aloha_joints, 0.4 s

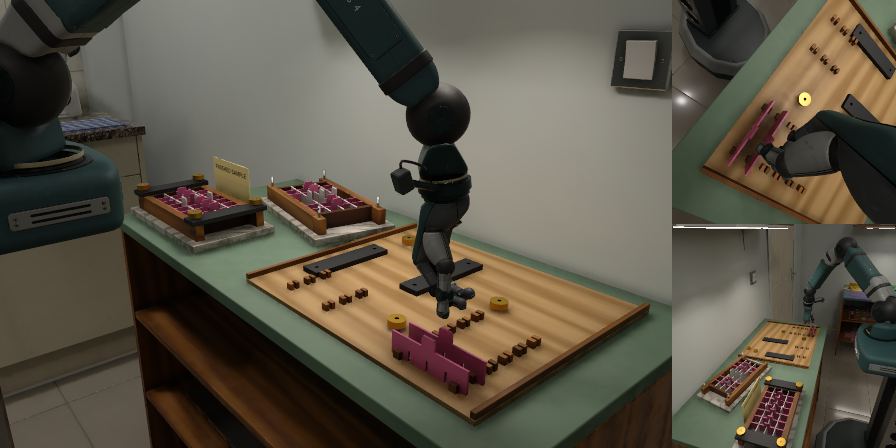R joints 43 44 97 30 -125, 439 -405 916, 0 -67 -74, 18 73 -66, 0, tips 47 49 117, 21 43 118, 5 40 110. Torso joints 703. Base. Camera -95 -826 1254, 58 74 -33, 78 -62 -1
[0.753, 0.776, 1.698, 0.524, -2.186, 0.00, 0.047, 0.049, 0.117, 0.021, 0.043, 0.118, 0.005, 0.040, 0.110, 0.703, 0.000, 0.000, 0.000]

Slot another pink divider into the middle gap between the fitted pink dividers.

[0.752, 0.832, 1.690, 0.475, -2.187, 0.00, 0.047, 0.049, 0.117, 0.021, 0.043, 0.117, 0.005, 0.040, 0.110, 0.703, 0.000, 0.000, 0.000]
